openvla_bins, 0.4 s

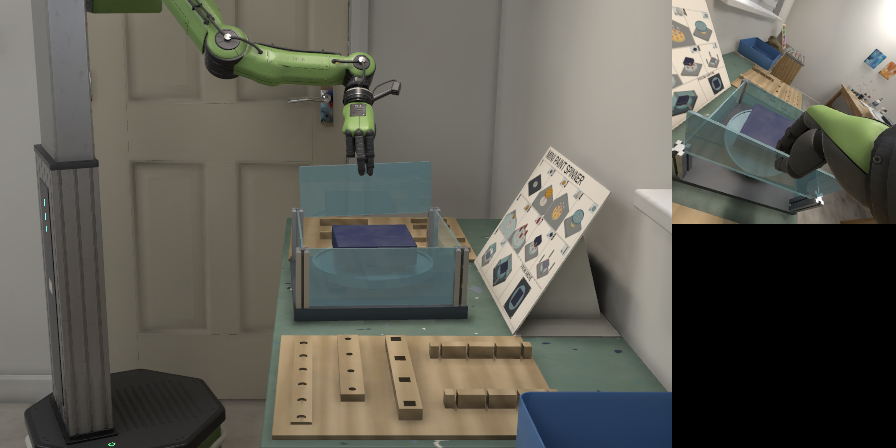R 62 -115 1944, 3 98 20, -8 20 -98, 0, tips 15 38 124, 24 51 125, 7 54 125, -10 43 55. Base. Camera 627, 1 -96 -27

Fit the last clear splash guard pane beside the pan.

130 132 129 130 128 128 0 128 128 128 128 128 128 128 128 128 128 128 128 128 128 128
